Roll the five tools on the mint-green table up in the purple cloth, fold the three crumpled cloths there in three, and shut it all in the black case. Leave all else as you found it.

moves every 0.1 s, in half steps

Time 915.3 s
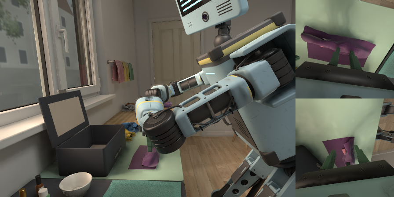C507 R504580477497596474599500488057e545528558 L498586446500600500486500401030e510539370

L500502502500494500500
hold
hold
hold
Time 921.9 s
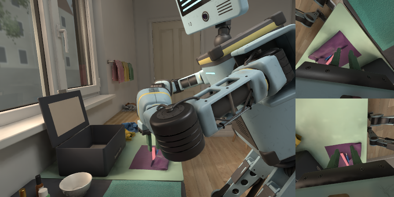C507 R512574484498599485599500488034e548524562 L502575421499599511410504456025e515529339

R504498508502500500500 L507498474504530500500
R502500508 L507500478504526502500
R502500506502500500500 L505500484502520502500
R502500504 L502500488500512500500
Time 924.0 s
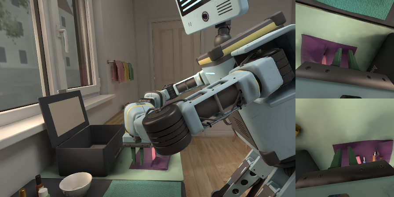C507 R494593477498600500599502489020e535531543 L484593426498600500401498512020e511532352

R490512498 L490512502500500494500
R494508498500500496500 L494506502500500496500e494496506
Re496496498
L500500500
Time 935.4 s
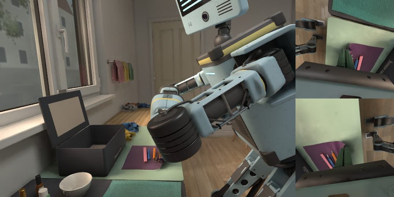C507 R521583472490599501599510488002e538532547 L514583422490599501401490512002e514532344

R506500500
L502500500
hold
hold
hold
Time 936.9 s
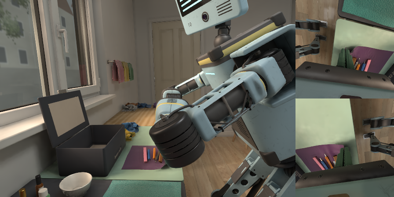C507 R527588471493600501599507488002e539535547 L521588421493600501401493512002e515535343

R520518497500500494500 L522520497498500494500
R520520497498500492500 L522520497498500494500
R518520497498500494500 L518520499500500494500
R514518499500500496500 L514518499500500494500
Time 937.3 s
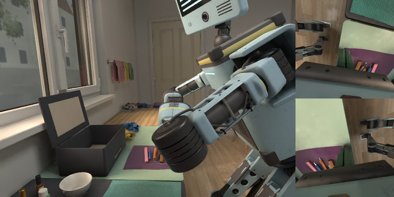C507 R531592470497600500599503488002e541537547 L525592420497600500401498512002e517537344

R510514500500500496500 L510514498
R506508500 L508508498500500498500
R504504500500500498500
hold
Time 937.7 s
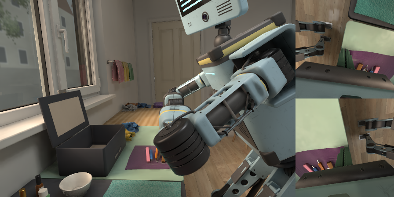C507 R532594470499600500599501488002e541538547 L527594420499600500401500512002e517539343

hold
hold
L500500500500500500514
hold
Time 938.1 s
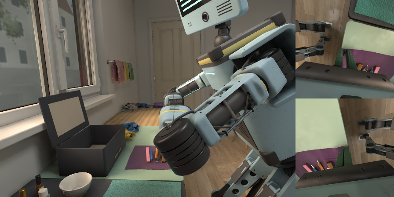C507 R532594470500600500599500488002e541539547 L527594420500600500401500512012e517539343

hold
hold
hold
hold
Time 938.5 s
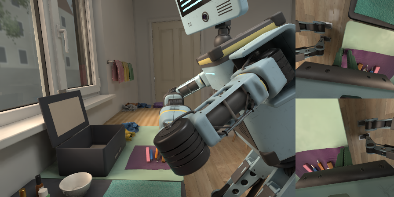C507 R532594470500600500599500488002e541538547 L527594420500600500401500512016e517539343

L500492500
L498484502500500500506
L496476502
L494474506500500498512
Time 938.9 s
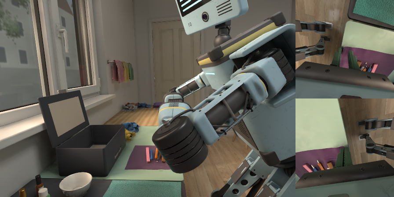C507 R532594470500600500599500488002e541538547 L526590420500600500401500512027e517537344

L486476513
L479482523500500500508
L465486539
L454488556500500500508
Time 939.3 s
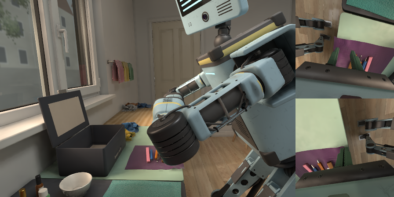C507 R532594470500600500599500488002e541538547 L521586427500600500401500512042e514536348

L450490568
L451492574500500500507
L455494570
L462496559
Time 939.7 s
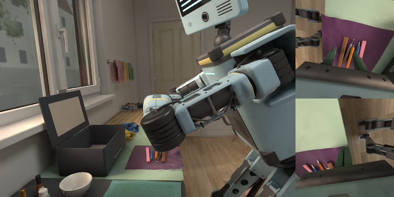C507 R532594470500600500599500488002e541538547 L511585442501600499401501512051e509534363

L474502547
L485510537502500502503e495496532
L493516524
L495520518
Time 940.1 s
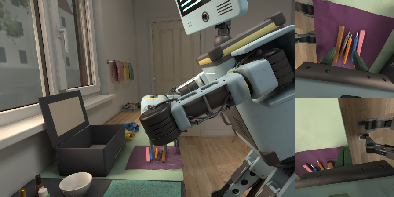C507 R532594470500600500599500488002e541538547 L508587449500600500401500512054e508534371

L498518512
L500512508
L500506502
hold
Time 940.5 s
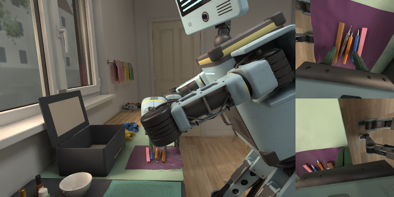C507 R532594470500600500599500488002e541538547 L508589450500600500401500512054e509535373

hold
hold
L494498506500500500503
L489498514500500500507
L483498523
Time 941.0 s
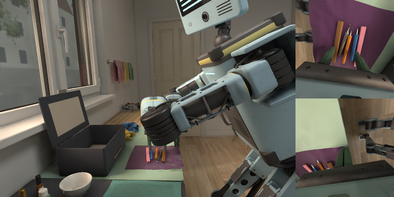C507 R532594470500600500599500488002e541538547 L507589451500600500401500512061e508535374

L479500527500500500504
L477500527
L479502525
L483504521
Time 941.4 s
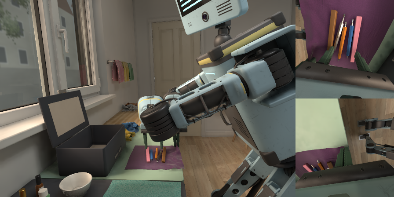C507 R532594470500600500599500488002e541538547 L502589457500600500401500512065e508534380

L489506516
L492506510
L494506506
hold
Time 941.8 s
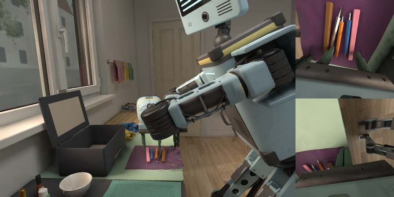C507 R532594470500600500599500488002e541538547 L500590459500600500401500512065e508534383

hold
L500500500
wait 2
L500502500
L500504500
L500508500
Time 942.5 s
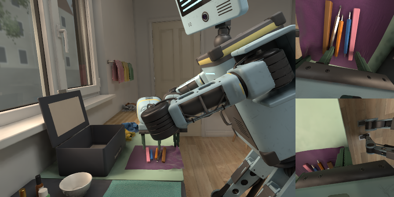C507 R532594470500600500599500488002e541538547 L500591460500600500401500512065e509534383

L500510500
L500510500
L500510502
L500510502
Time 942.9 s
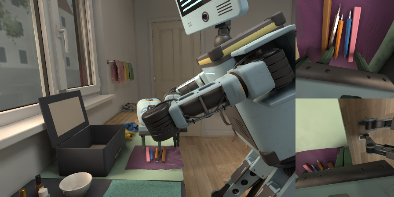C507 R532594470500600500599500488002e541538547 L500593460500600500401500512065e509535383

L500508500
L500506500
hold
hold
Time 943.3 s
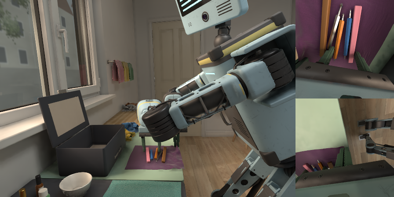C507 R532594470500600500599500488002e541538547 L500594460500600500401500512065e509536383

L500502500
hold
hold
hold
hold
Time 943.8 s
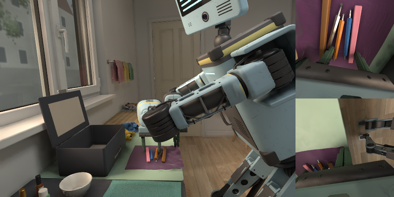C507 R532594470500600500599500488002e541538547 L500595460500600500401500512065e509536383

hold
hold
L500500500498498500497
hold
L500500500500500500497
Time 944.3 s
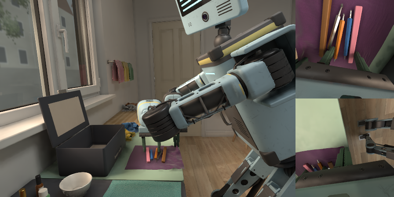C507 R532594470500600500599500488002e541538547 L500595460500600499401500511059e509536384

hold
hold
L500500500500500500497
hold
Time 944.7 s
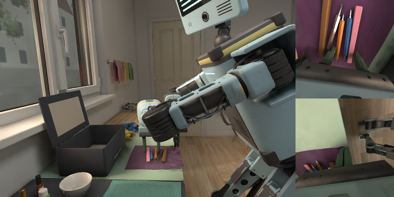C507 R532594470500600500599500488002e541538547 L500595460500600500401500511056e509536383

L500500500500500500497
hold
L498498500500500500497
hold
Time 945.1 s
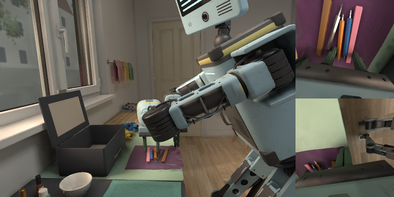C507 R532594470500600500599500488002e541538547 L500594460500600500401500511050e509536383

L500500500500500502497
hold
L500500500500500500497
hold
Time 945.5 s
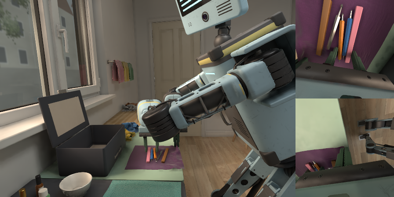C507 R532594470500600500599500488002e541538547 L500594460500600500401500511044e509536383

L500500500500500500497
hold
L500500500500500500497
hold
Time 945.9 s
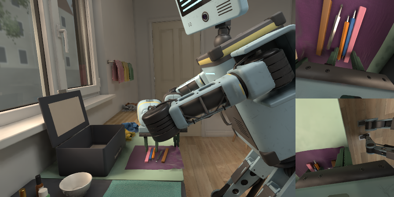C507 R532594470500600500599500488002e541538547 L500594460500600500401500511039e509536383

L500500500500500500497
hold
hold
hold
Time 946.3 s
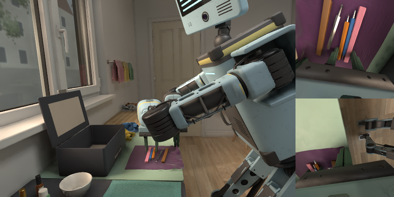C507 R532594470500600500599500488002e541538547 L500594460500600500401500511039e509536383

hold
hold
hold
hold
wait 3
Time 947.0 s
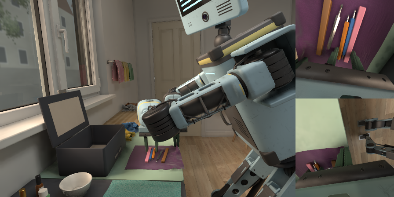C507 R532594470500600500599500488002e541538547 L500594460500600500401500511038e509536383

hold
hold
hold
hold
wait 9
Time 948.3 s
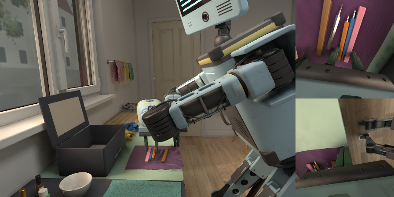C507 R532594470500600500599500488002e541538547 L500594460500600500401500511038e509536383

hold
hold
hold
hold
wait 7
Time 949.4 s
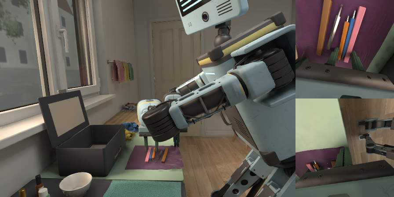C507 R532594470500600500599500488002e541538547 L500594460500600500401500511038e509536383

hold
hold
hold
hold
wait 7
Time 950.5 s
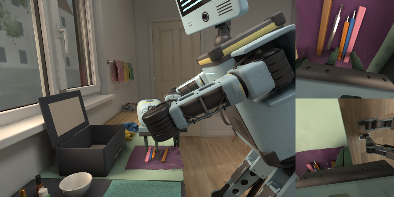C507 R532594470500600500599500488002e541538547 L500594460500600500401500511038e509536383

hold
hold
hold
hold
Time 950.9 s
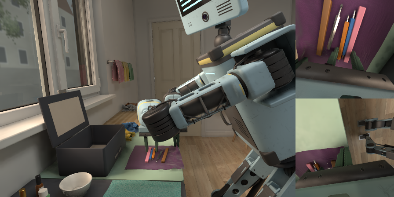C507 R532594470500600500599500488002e541538547 L500594460500600500401500511038e509536383

hold
hold
hold
hold
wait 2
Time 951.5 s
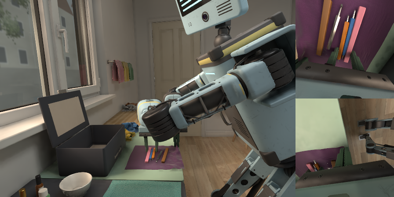C507 R532594470500600500599500488002e541538547 L500594460500600500401500511038e509536383

L498500500500500500507
hold
L500500502
hold
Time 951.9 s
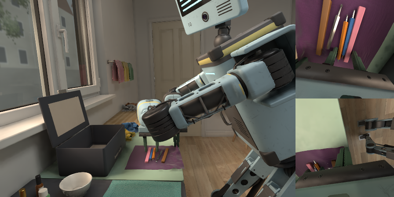C507 R532594470500600500599500488002e541538547 L500594460500600500401500511045e509536383

hold
hold
L500492498
L500484498
L500478496
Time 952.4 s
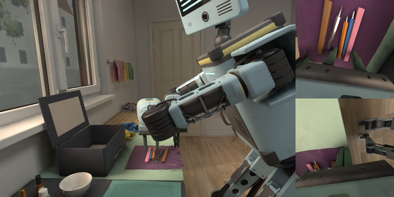C507 R532594470500600500599500488002e541538547 L500593460500600500401500511045e509535383

L502476492500500500503
L505482486
L509490480
L521496471500502498500
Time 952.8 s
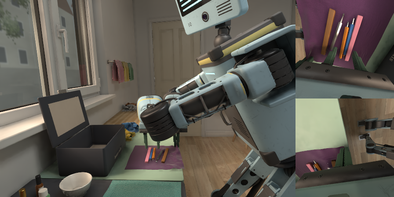C507 R532594470500600500599500488002e541538547 L501589456500600500401500511048e508534380

L533498465500502498503
L539500463e501502462
L537500463
L529500471
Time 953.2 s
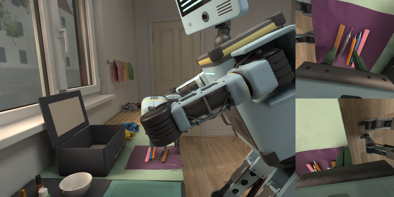C507 R532594470500600500599500488002e541539547 L509589448500600500401500512051e508535372

L521500479
L512500490
hold
hold
hold
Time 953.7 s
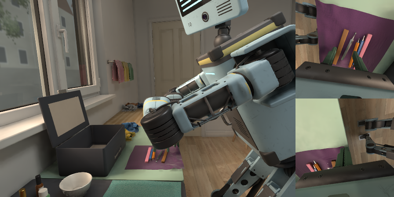C507 R532594470500600500599500488002e541538547 L511589446500600500401500512051e509535369

L502502502500504500500
L506504504500510500496
L508508506500516500500
L508512506500518500500
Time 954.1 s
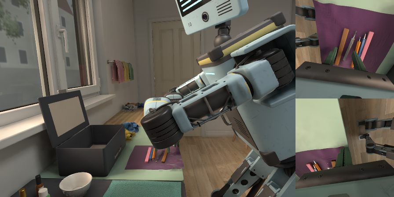C507 R532594470500600500599500488002e541538547 L512590447500600500402500520047e509536370

L506516504500516500500
L504516504500510500500
L502516502500506500500
L502514502
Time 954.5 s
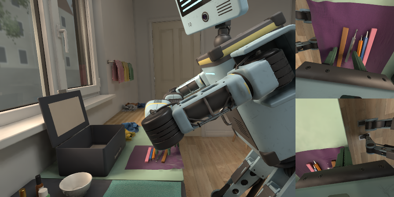C507 R532594470500600500599500488002e541538547 L513593448500600500404500527047e509537371

L500512500
hold
L498504500
hold
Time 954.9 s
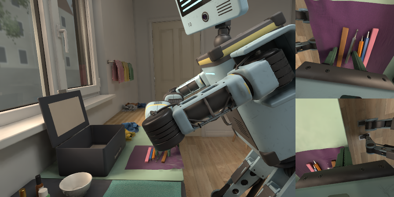C507 R532594470500600500599500488002e541538547 L513595448500600500404500527047e510538371

L500500500
hold
L500498500500500500495
hold
L498500500500500500488
L496500502
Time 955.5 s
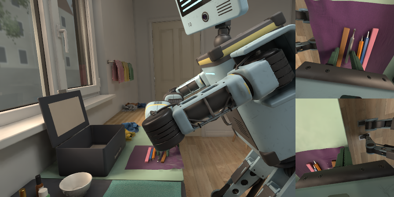C507 R532594470500600500599500488002e541538547 L513595448500600500404500527036e510537371

L494500502500500500492
L494500502
L494500500
hold
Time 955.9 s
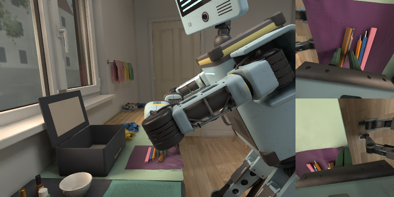C507 R532594470500600500599500488002e541538547 L511595448500600500404500527027e510537371

hold
hold
L498500500500500500497
hold
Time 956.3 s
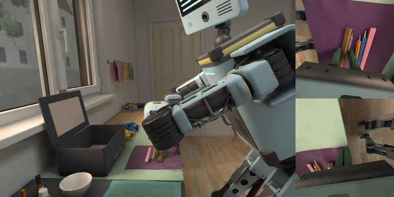C507 R532594470500600500599500488002e541538547 L511595448500600500404500527024e510537371

hold
hold
hold
hold
L500500500500500500495
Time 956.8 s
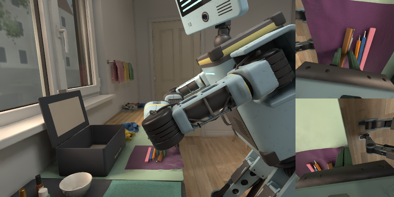C507 R532594470500600500599500488002e541538547 L511594448500600500404500527024e510537371

hold
L500500500500500500495
L500500500500500500495
hold
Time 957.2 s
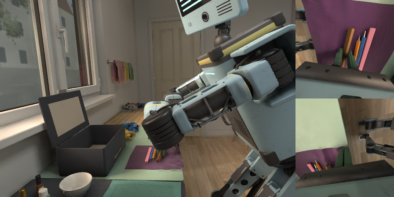C507 R532594470500600500599500488002e541538547 L511594448500600500404500527016e510537371

L500500500500500500495
hold
L500500500500500500497
hold
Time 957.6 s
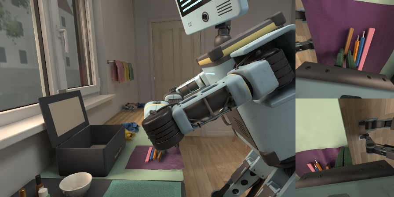C507 R532594470500600500599500488002e541538547 L511594448500600500404500527009e510537371

hold
hold
L500500500500500500497
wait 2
L500500496
L498500490
L495500484
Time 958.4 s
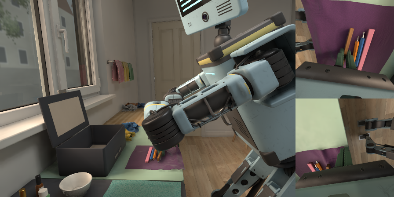C507 R532594470500600500599500488002e541538547 L511594447500600500404500527009e510537370

L495500482
L495500480
L495500482
L495500484
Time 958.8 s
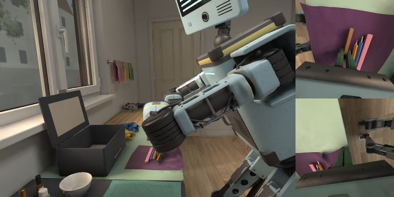C507 R532594470500600500599500488002e541538547 L510594444500600500404500527009e510537366

L496498488
L498498492
L498496494500498502500
L496492494
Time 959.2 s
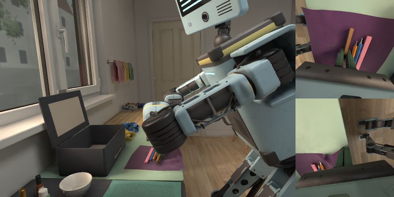C507 R532594470499600500599501488002e541538547 L509594442500600500404500527009e510537364

L496488496
L498488498500500500500
L498492498
hold
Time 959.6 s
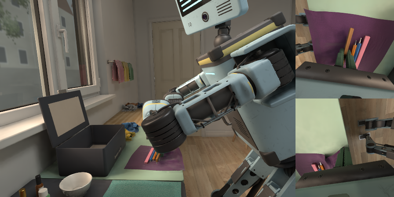C507 R532594470499600500599501488002e541538547 L509592442500600501404500527009e510536364

hold
hold
hold
hold
hold
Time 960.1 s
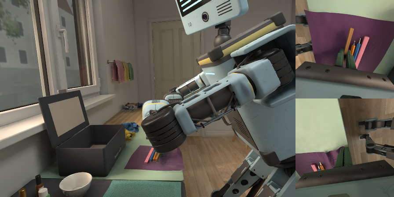C507 R532594470500600500599500488002e541538547 L509592441500600500404499527009e510535364

R500500500500500500510 L502500502
L502502504
R498498500 L502506504
L500508504498500498500
